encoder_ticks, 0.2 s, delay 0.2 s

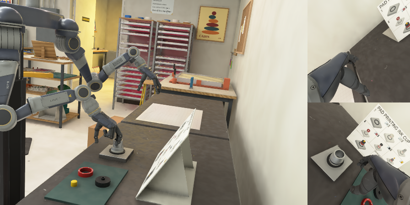R joints 44 23 -83 103 7 -71 28, 453 -47 842, 1 0 -100, 95 30 1, 70, tips 15 4 124, 24 89 126, 6 89 125, -10 41 64, -22 39 59. L joints 67 46 -38 95 43 -93 -12, 482 436 1004, 0 0 -100, -100 0 0, 96, tips 15 12 123, 21 -106 124, 4 -106 125, -13 -107 122, -28 -104 102. Torso joints 612. Base. Camera 911 -1113 1286, -24 95 -21, 96 26 11
2545,2307,1109,3218,2123,1240,2361,70,15,4,124,24,89,126,6,89,125,-10,41,64,-22,39,59,2810,2566,1619,3132,2542,992,1910,96,15,12,123,21,-106,124,4,-106,125,-13,-107,122,-28,-104,102,612,0,0,2048

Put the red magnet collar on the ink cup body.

2942,2294,902,3261,2213,1306,2183,71,15,3,124,24,90,126,6,90,125,-10,40,66,-21,40,58,2809,2566,1618,3131,2541,993,1910,96,15,12,123,21,-106,124,4,-106,125,-13,-107,122,-28,-104,102,612,0,0,2048
